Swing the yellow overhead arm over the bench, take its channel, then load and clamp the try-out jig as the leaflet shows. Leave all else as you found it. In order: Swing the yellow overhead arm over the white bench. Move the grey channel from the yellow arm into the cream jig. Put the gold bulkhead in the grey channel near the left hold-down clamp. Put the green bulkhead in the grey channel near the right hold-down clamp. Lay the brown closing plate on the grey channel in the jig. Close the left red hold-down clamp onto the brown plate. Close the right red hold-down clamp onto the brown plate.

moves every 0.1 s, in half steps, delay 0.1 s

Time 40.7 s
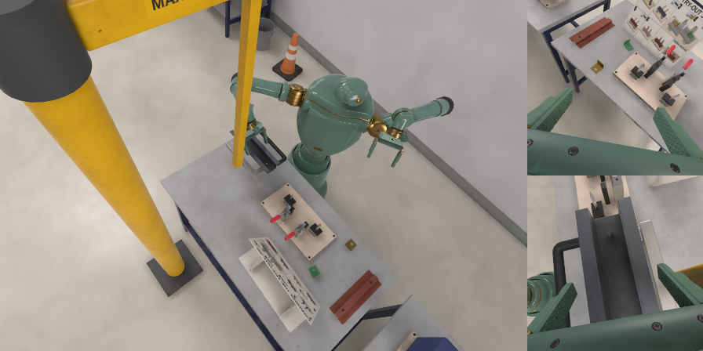C561 R531829464534585459423500437110e504804555 L672790433474572436406495533110e751761500

R500524500
R501522502
R501514502
hold
hold
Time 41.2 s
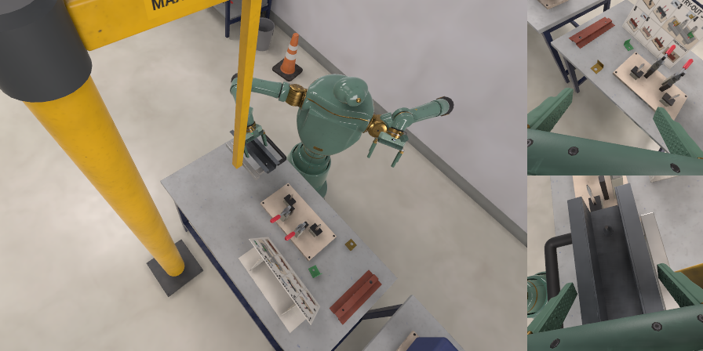C561 R531833463534585459423500437110e504806556 L672790433474572436406495533110e751761500

hold
R500498500500500500460
R500498500500500500460
R501498502500500500460
R501498502500500500490
R501498502500500500490
R501498502500500500490
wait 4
R500456500
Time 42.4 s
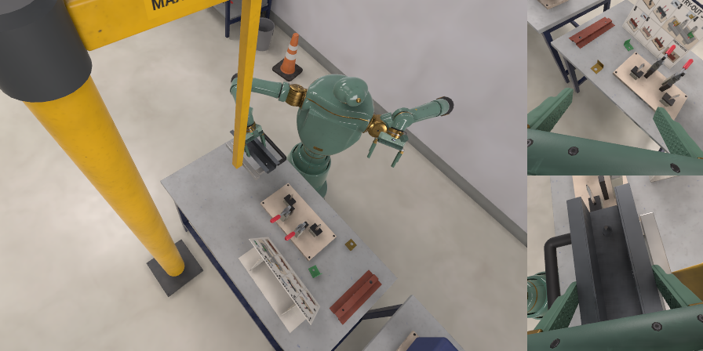C561 R530833463534585459423500437094e504806556 L672790433474572436406495533110e751761500

R503416496
R523408480
R546428459e508454448
R563456440e510458435
R571478429e514464426
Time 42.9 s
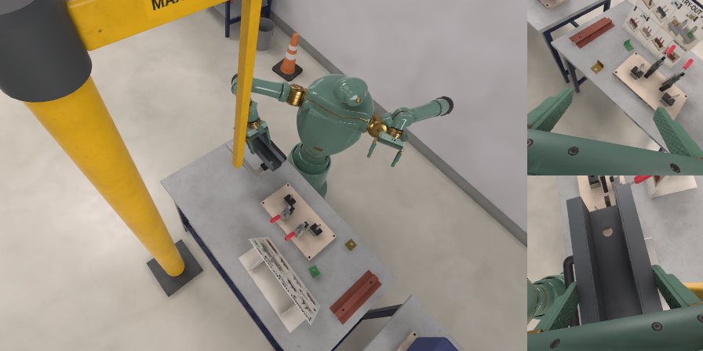C561 R538817455534585459422501437094e505797544 L672790433474572436406495532110e751761500

R574490427e519468421
R575492429
R577490428
R577490428
R574492427498500501500
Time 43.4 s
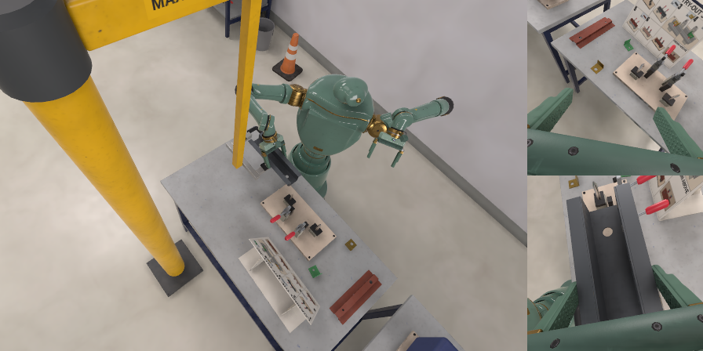C561 R558816435534585459423501437094e512790522 L672790433474572436406495532110e751761500

R574492427
R574490427
R575492429
R574502430498500501500
R572516431
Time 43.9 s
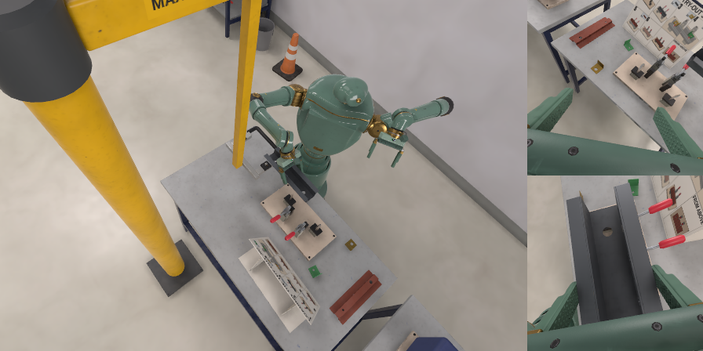C561 R578818416534585459422501437094e526787500 L672791433474572436406495532110e751761500

R566534437
R560550442
R552562449
R549568453
R547568456
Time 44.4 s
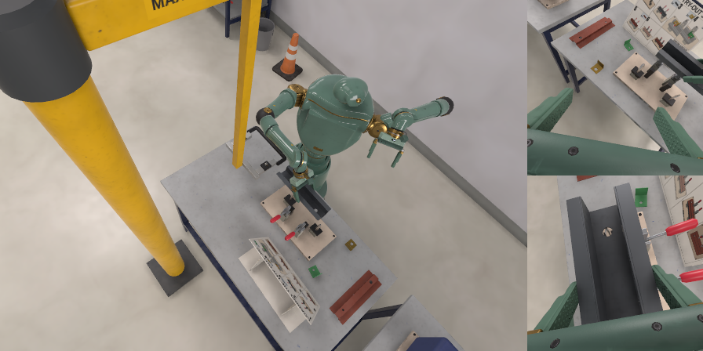C561 R593833400534585459422501437094e539795485 L672791433474573436406495532110e751761500

R542564461
R532556471
R520546482
R508522493
hold
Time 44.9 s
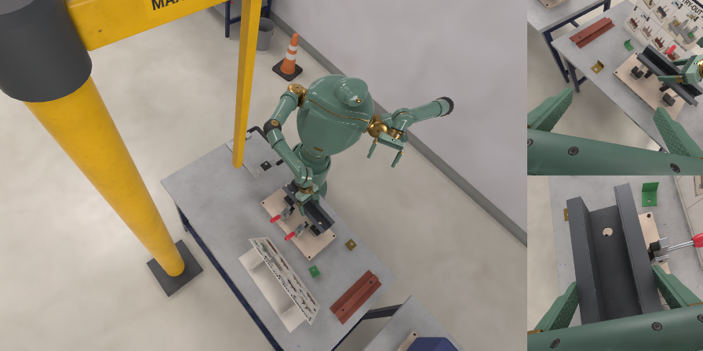C561 R601849392534585459422500437094e547804479 L672791433474573436406495532110e751761500

hold
R499492503
R499494503
R505502504
R508508507
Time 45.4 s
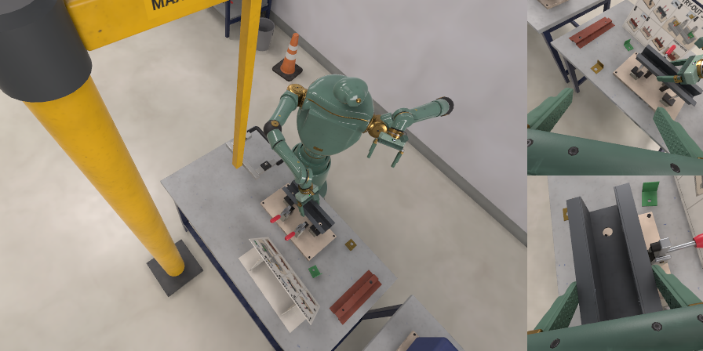C561 R601849392534585459422500437094e547804479 L672791433474573436406495533110e751761500

R507510505501498502500
R502508504
R499508503
R497510504
R498514505
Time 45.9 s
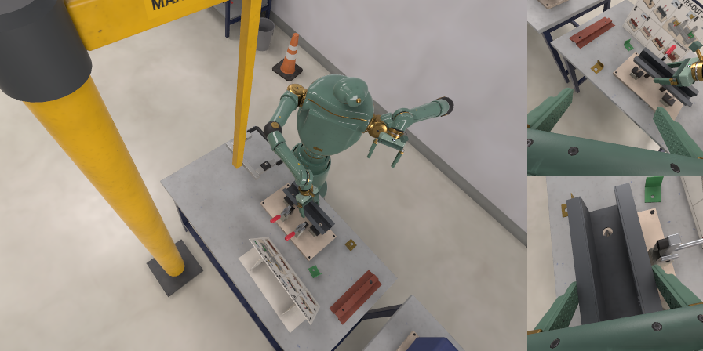C561 R602854392534585459423500436094e548806478 L672791433474573436406495533110e751761500

R500520504
R499530503e501512497
R499536503e501516497
R499538503500500500500e499520498
R499538503e501522497
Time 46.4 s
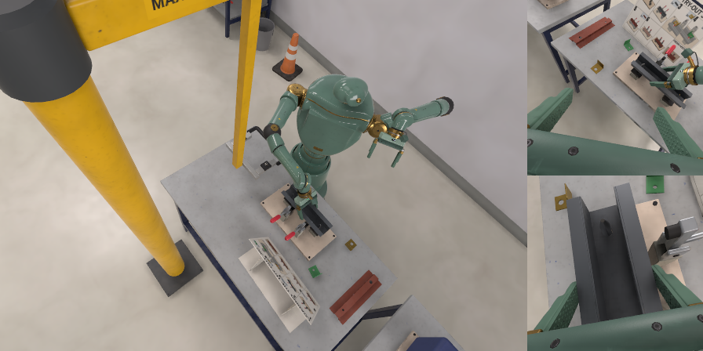C561 R602865392534585459423500436094e548811478 L672791433474573436406495533110e751761500

R499528503e500516500
R499518503e502510499
R499510503e500506500
R499508503e500506500
Re500502500
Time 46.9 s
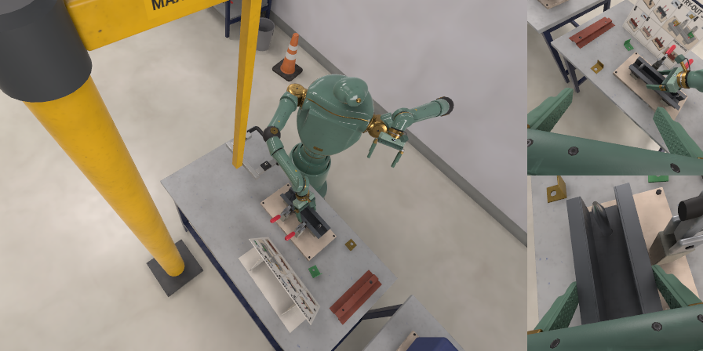C561 R602870392534585459423500436094e548815478 L672791433474573436406495533110e751761500

R499496503
hold
hold
R499494503
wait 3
R501498502500500500514
R501498502500500500512
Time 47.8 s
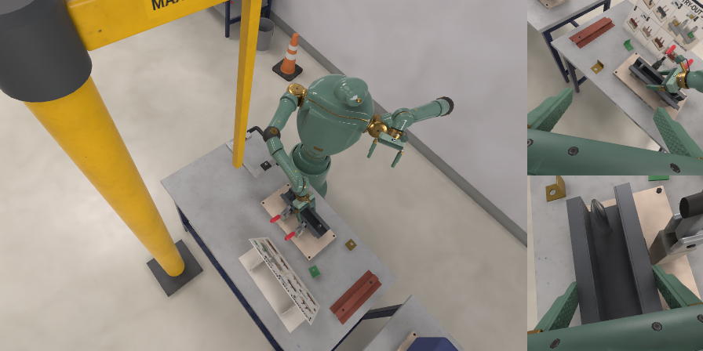C561 R602870392534585460423501436103e548815478 L672791433474572436406495533110e751761500

hold
hold
hold
hold
R500482500
R500440500
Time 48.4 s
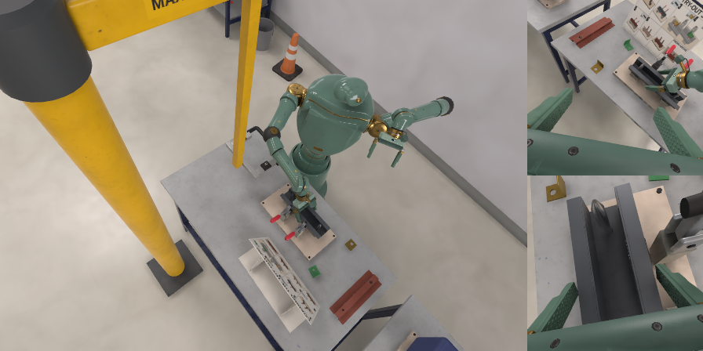C561 R602869393534585460423501436106e548814478 L672791433474572436406495533110e751761500

R496404505498502501500
R486394517497506499500
R473400531497510499500
R458408544496514497500
R447416554496518497500
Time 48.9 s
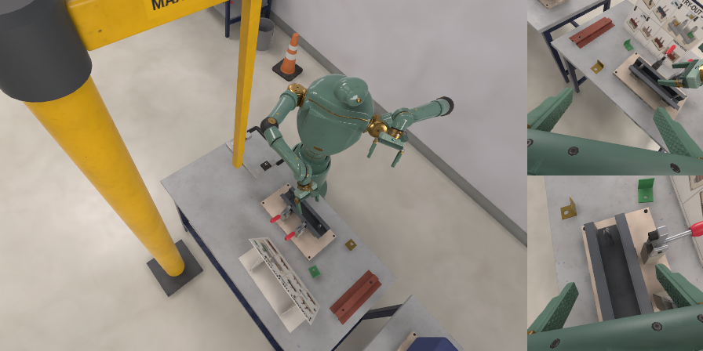C561 R595841399531583454417499444106e540799484 L672791433474572436406495533110e751761500

R441428562495520496500
R436438567494522497500
R430450572494526497500
R428462576494530497500
R424470578493530495500
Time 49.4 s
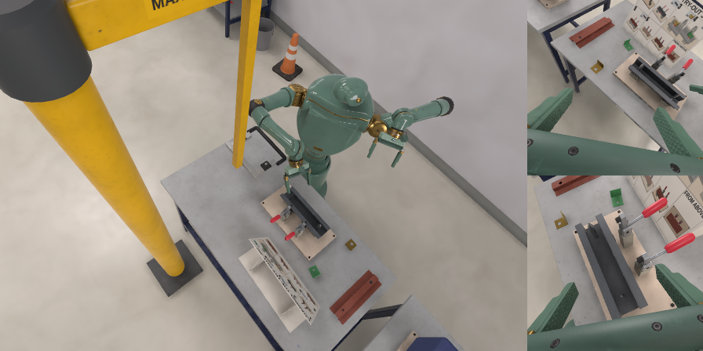C561 R579828416522579443407498462106e522791504 L672791433474572436406495533110e751761500

R422476579491530496500
R422478579492530498500
R433482569494526497500
R464492538
R490500510
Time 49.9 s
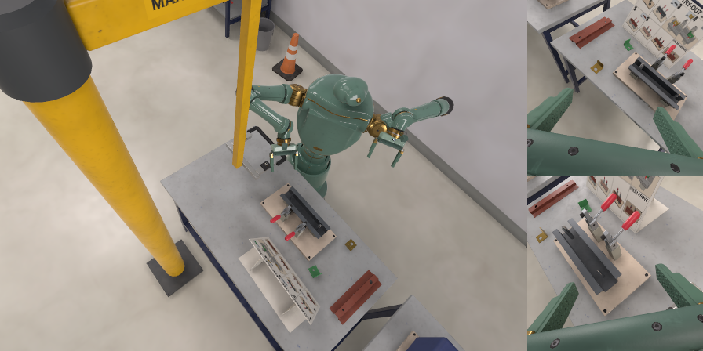C561 R562822433511573433401500484106e510792525 L672790434474572436406495533110e751761500

R500502500
hold
L501498502
L506498499501498502500
L519498489500494504500
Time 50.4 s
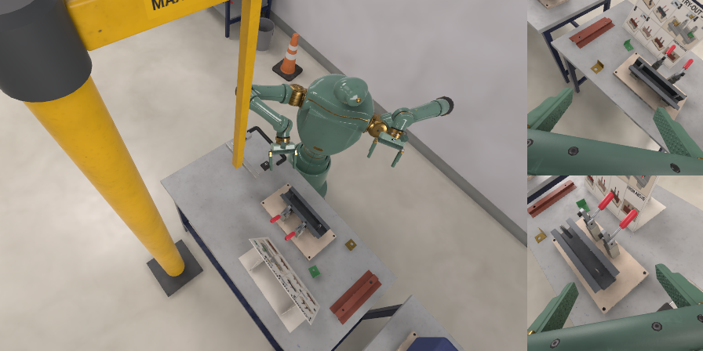C561 R562823433511574434401500484106e510792525 L673790433474572436405494532110e751761500

L536496478502488508500
L552498469504484511500
L564502463506480515500e537548484
L578512455508476519500e542562477
L588526448511472519500e543570474
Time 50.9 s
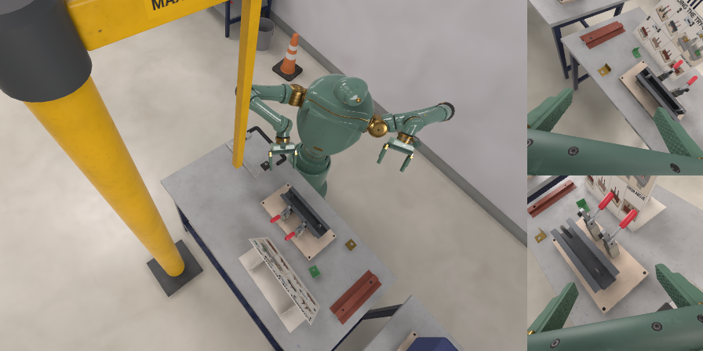C561 R562823433511574434401500484106e510792525 L687791424475572436403481517110e759772497

L592542443515470519500e540578469
L587562439519468519500e534588458
L578584434522468520500e526596447
L564602429526470518500e516600437
L544614426527472515500e502604424
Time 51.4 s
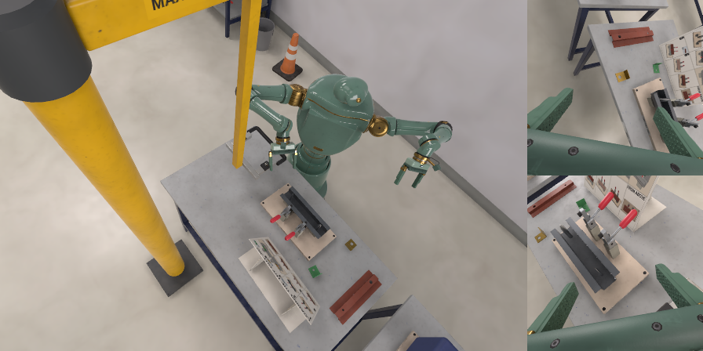C561 R562823433511574434401500484106e510792525 L710812405477580445409462483110e767796484

R500500500 L520624423530470513500e484604413
Re502500499 L495630421530470509500e468598404
L472636424530472504500e451594402
Re501494502 L446628427527476499500e434582400
L429624436523478492500e418572401
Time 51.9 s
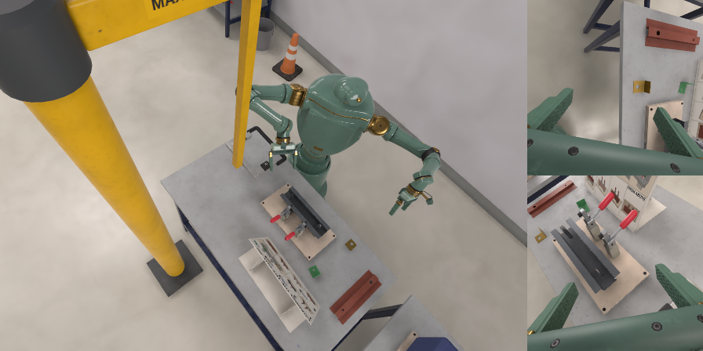C561 R562823433511574434401500484106e510792525 L706843386481591462419464454110e757821460

L413614445519480485500e405558406
L404602454514482479500e398542414
L402582462506486474500e392530423
L401564470499490469500e388522433
L404544475493494467500e388510445
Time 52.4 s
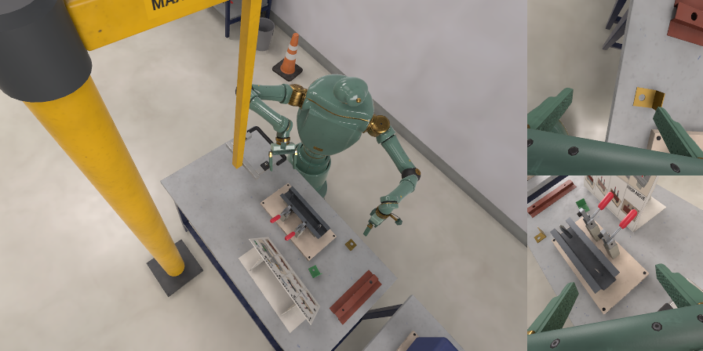C561 R562823433510574434401500484106e510791525 L681869374505596472421486440110e730832438

L411526478487494468500e394500456
L419512481483496468500e398494464
L427500483479498470500e408492473
L435490485478498473500e420490482
L445484487479498478500e430486488
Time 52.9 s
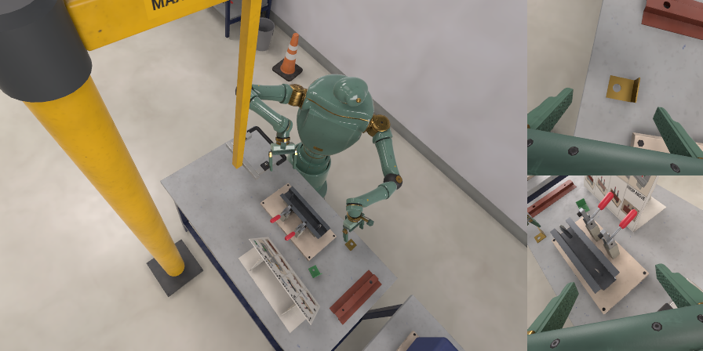C561 R562823433511574434401500484106e510791525 L659871369534584458422500437110e704831429

L456482490481500483500
L467484493484502488500
L480488497489502492500
L490494499
hold
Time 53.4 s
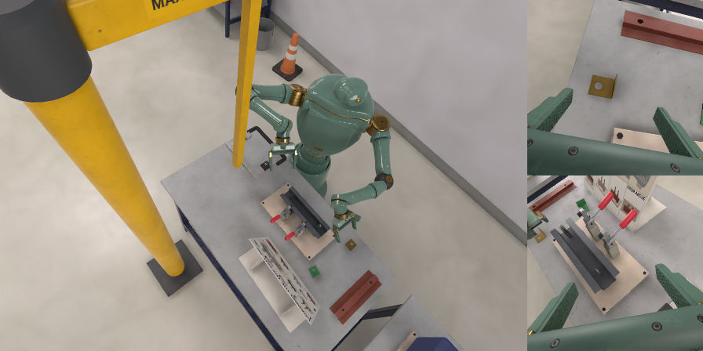C561 R562823433511574434401500484106e510791525 L652869367540577450422500438110e695829429

hold
hold
L512520489500498500460
L523542476498498501460
L528550471498498501460
L526544472500500500460
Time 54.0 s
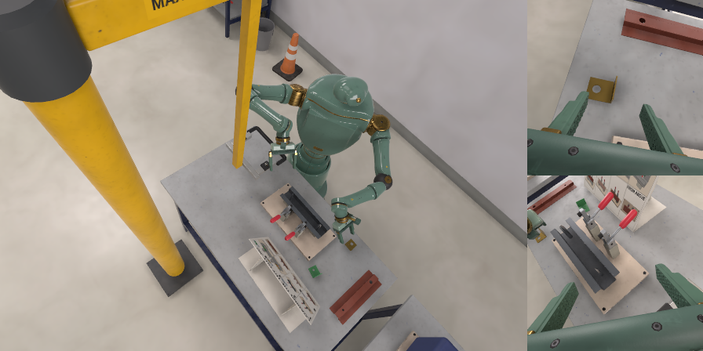C561 R562823433511574434401500484106e510791525 L656876363541577450423500437055e695832429

L523538476
L521532480
L515528482
L513522486
L511518487
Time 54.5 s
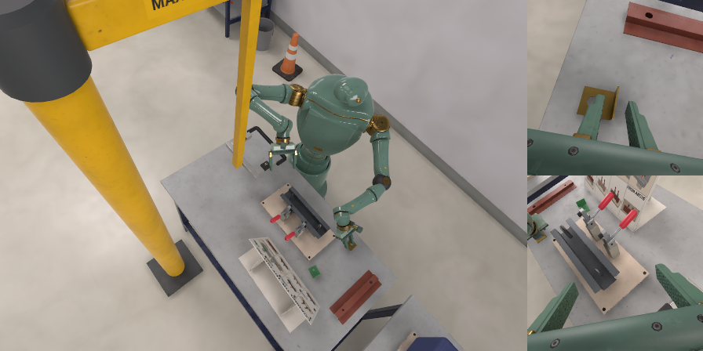C561 R562823433511574434401500484106e510791525 L661884358541577451423500437030e695835430

L510516490
L506510494
hold
hold
hold
hold
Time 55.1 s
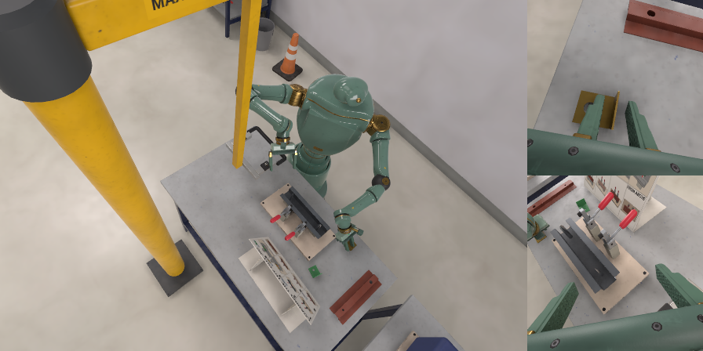C561 R562823433511574434401500484106e510791525 L662887356540577450422500437030e695836430

L500500500500500500470
hold
hold
hold
L501498502
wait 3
L500452500
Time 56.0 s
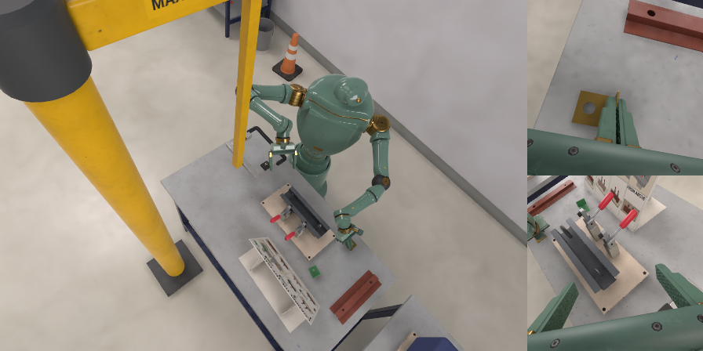C561 R562823433511574434401500484106e510791525 L662887356540577450422500437002e695836430

L498408501
L489396506500510500500e519452489
L481408511500520500500
L471420514500530500500
L463428516500536500500
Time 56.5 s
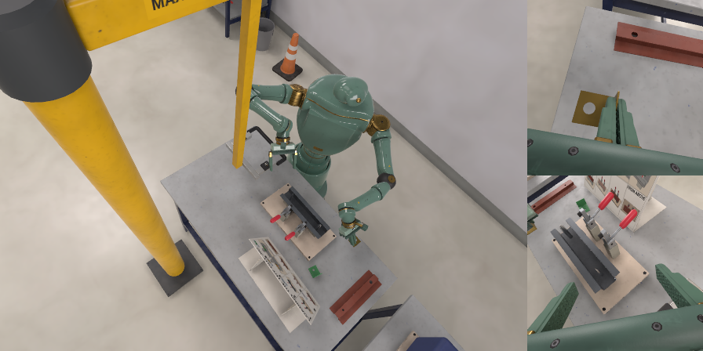C561 R562823433511574434401500484106e510791525 L659866357535577446416500445002e700827428

L461436517500538500500
L461440517500538500500
L462448518500540500500
L460456519500540500500
L462464518500538500500
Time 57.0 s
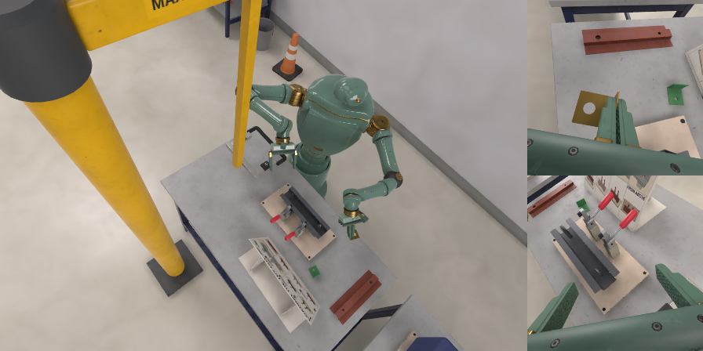C561 R562823433511574434401500484106e510791525 L649850362514576437402500478002e705822428

L462474518500538500500
L463484520500540500500
L465492519501538502500
L465494519501538502500
L466496521500540500500
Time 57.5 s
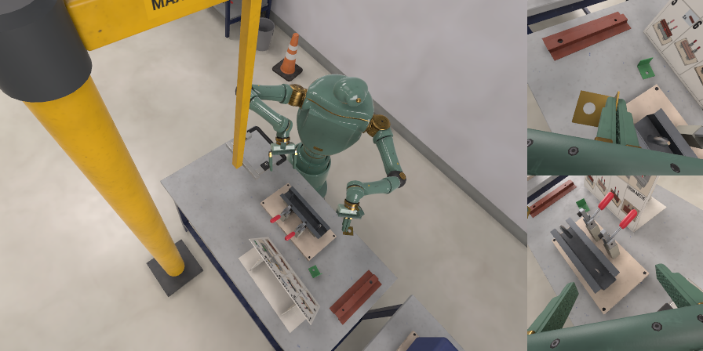C561 R562823433511574434401500484106e510791525 L639846367491576436401500513002e709822429

L466498521500540500500
L466500521500538500500
L468500520501538502500
L469498522501540502500
L469498522500540500500
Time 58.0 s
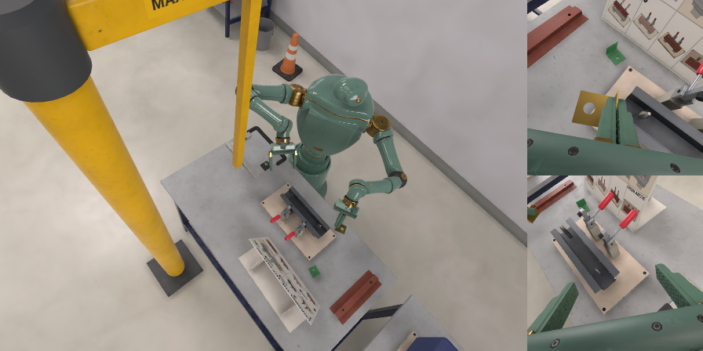C561 R562823433511574434401500484106e510791525 L630845372469576443412500548002e711825430

L469500522500538500500
L468500520500538500500
L463500520501538502500
L447502524501526502500
L431506528500514500500
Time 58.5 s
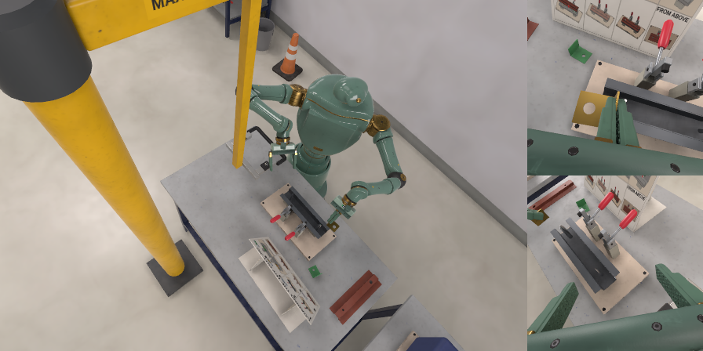C561 R562823433511574434401500484106e510791525 L619846378451576458435499576002e708827429

L435516527
L453524519
L477518508
L493506504
hold
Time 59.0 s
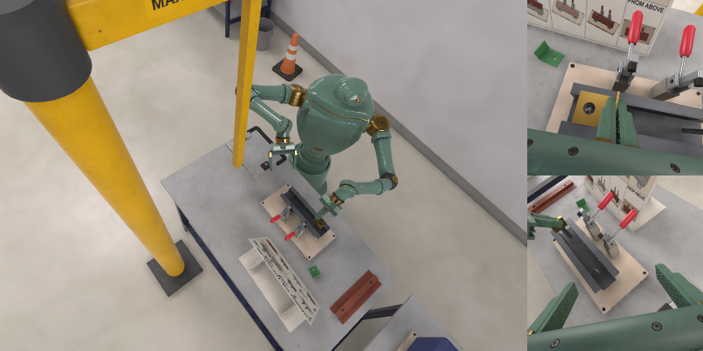C561 R562823433511574434401500484106e510791525 L608850382450577459436500577002e700829429

hold
L502504499
L502510499499500503500
L502512499
L503512501
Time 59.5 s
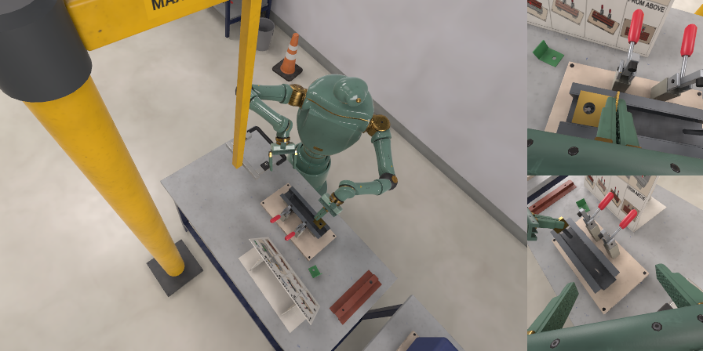C561 R562823433511574434401500484106e510791525 L608852382449576459436499577002e701830429

L501512502
L501516502
L501520502
L501526502
L500534500
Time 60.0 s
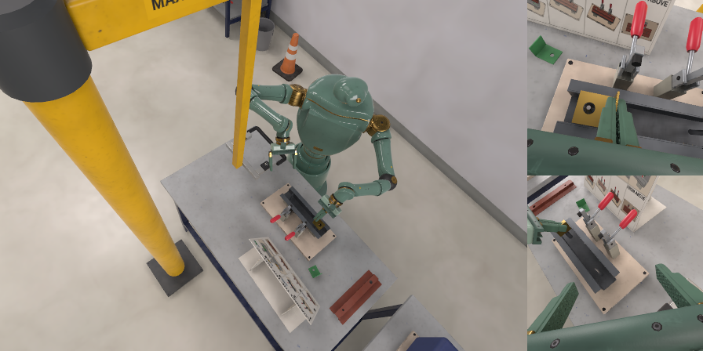C561 R562823433511574434401500484106e510791525 L608857382449576459436499577002e702833430

L500542500
L501546502
L501542502
L501532502
L501520502
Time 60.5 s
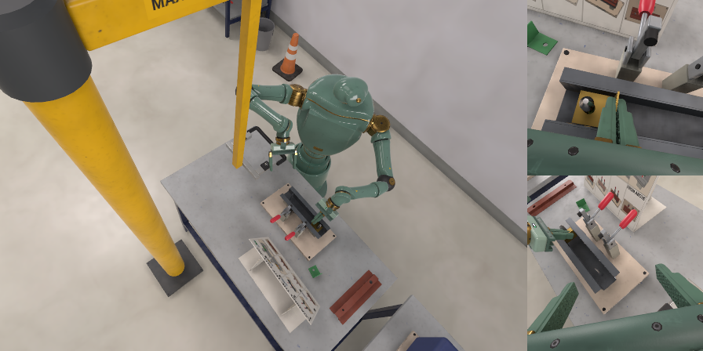C561 R562823433511574434401500484106e510791525 L608868381449576459436499577002e702839431

L499514503
L501510502
L501506502
hold
hold
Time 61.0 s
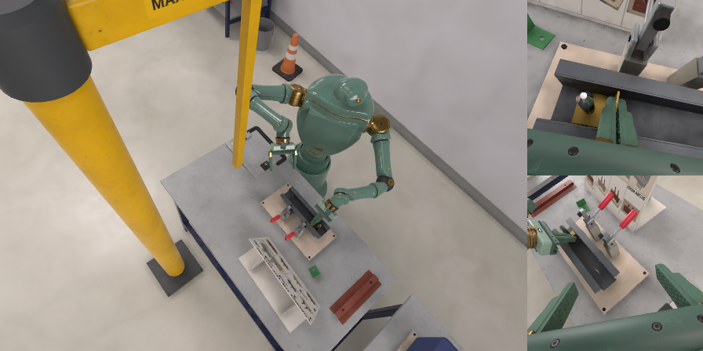C561 R562823433511574434401500484106e510791525 L608871382449576459436500577002e702840432

R487472523 L500500500500500500514
R474448544 L500500500500500500512
R467442557 L499498503
R466450562 L499492503
R463462566 L500458500
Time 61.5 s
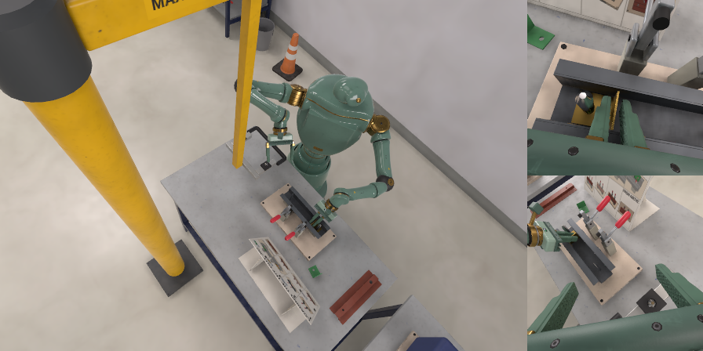C561 R556812444511574433401500484106e508791536 L608871382449576459436500577014e702840432

R458472569 L504420503
R456478574 L519412517500496500500
R460482569 L539430533500492500500
R477490545 L560468547500486500500
L574500555502484499500
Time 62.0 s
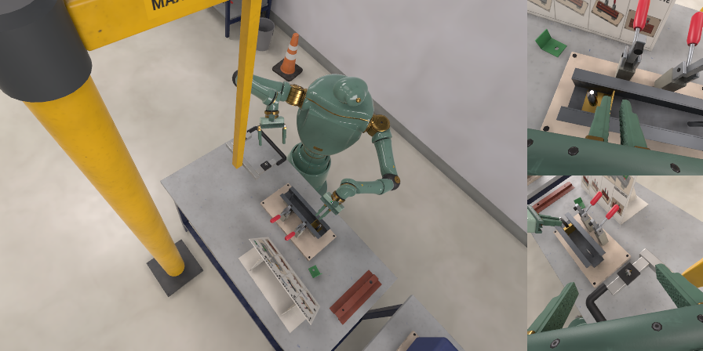C561 R546807460511574433401500484106e505797553 L615854388451575456432500573014e710832431

L584520557502482499500
L589522550502480499500
L594522538501480497500
L599522528501480497500
L603524514502478499500
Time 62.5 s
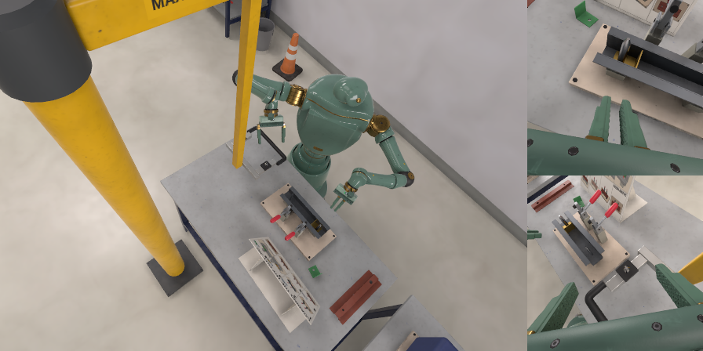C561 R546807460511574434401500484106e505797553 L639859399460576448420500561014e731832438

L604524502502478499500
L602522490502478499500
L600522479502480499500
L597520465502480499500
L592520456502482499500
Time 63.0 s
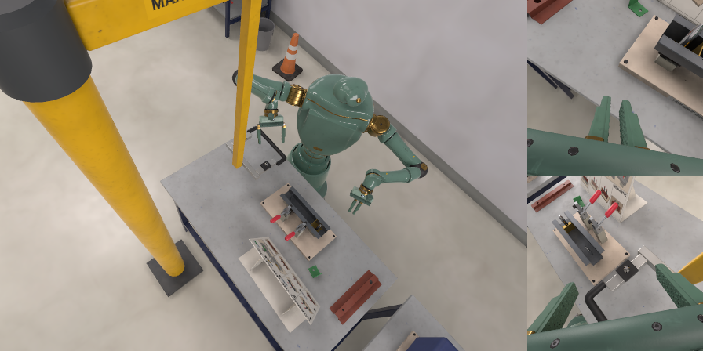C561 R546807460511574434401500484106e505797553 L666865395471576442410499544014e749828451

L589518447501482497500
L581516449499484498500
L551508468500490500500
L519502489500496500500
hold
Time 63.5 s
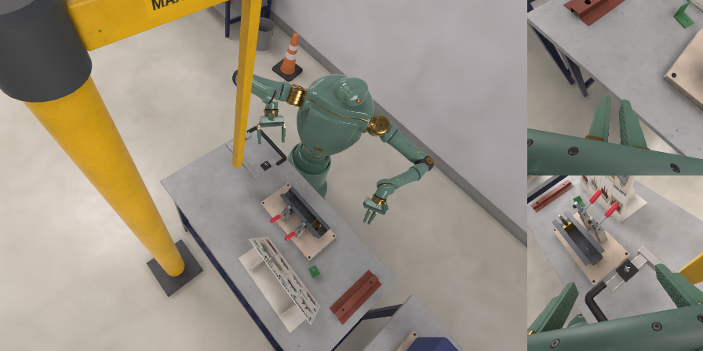C561 R546807460510574434401500484106e505797553 L682868385478577440406500534014e755825457

hold
hold
hold
R499498503 L498500501
L496500502
L498500501
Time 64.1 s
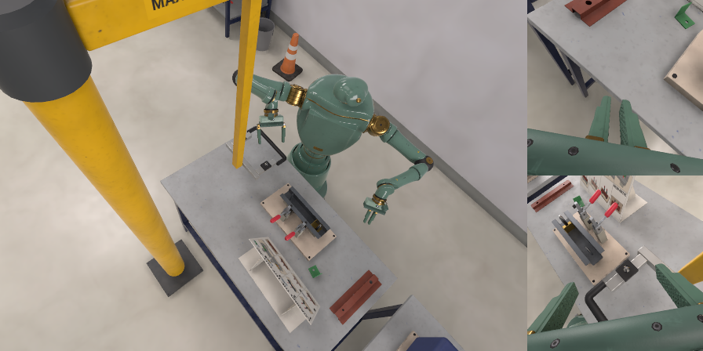C561 R546807461510574434401500484106e505797553 L681868385478577440406500534014e755826457

hold
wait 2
R501498502 B500502498
B501507492
B502515484
B503524475
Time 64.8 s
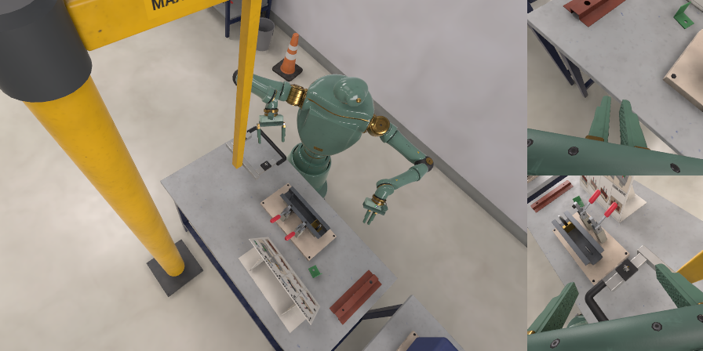C561 R546807462509574434401500486106e508797555 L680868384477577440406500535014e755826453

B505532467
B506539459
B507545452
B509550445
B510555440
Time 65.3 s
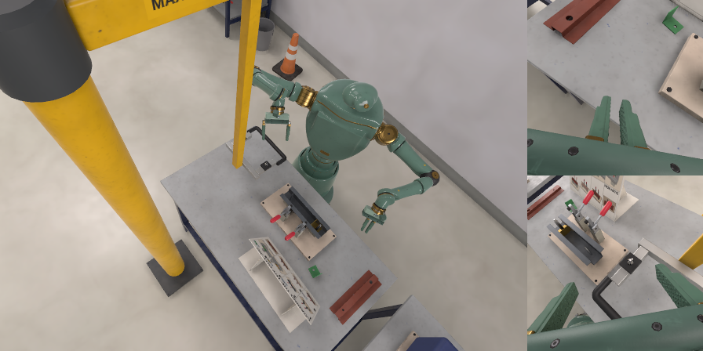C561 R552807466500574433400500500106e530797565 L674868370469577444413500549014e758826425

B510560436
B511563433
B512564432
B512564431
B512564431
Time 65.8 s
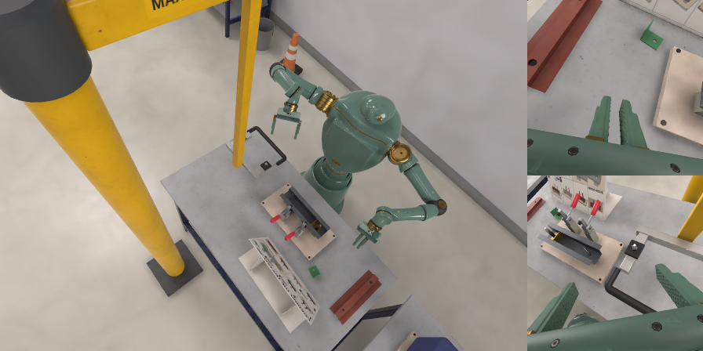C561 R563807472483574435403500524106e566797573 L658868349456577453427500568014e752826382

B511563434
B510560437
B510556440
B509552445
B507546451
